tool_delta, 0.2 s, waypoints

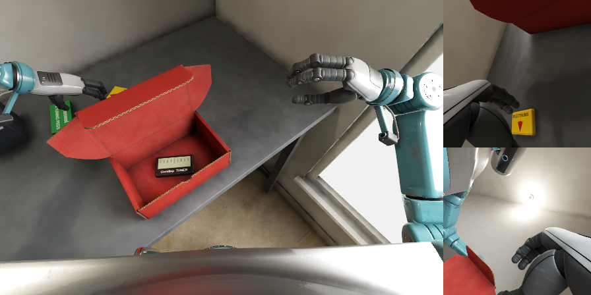R 139 281 286, -90 40 15, -42 -90 -12, 47, tips 15 16 124, 21 78 125, 4 78 125. L -381 441 404, -14 93 33, -92 0 -40, 84, tips 15 3 125, 22 -96 126, 4 -96 125. Base. Camera 1368, 0 86 50, 100 0 0

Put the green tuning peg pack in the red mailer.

R500500500500500500501t500500500i500500500m500500500 L486536505500500500500t500500500i500500500m500500500 B500500500
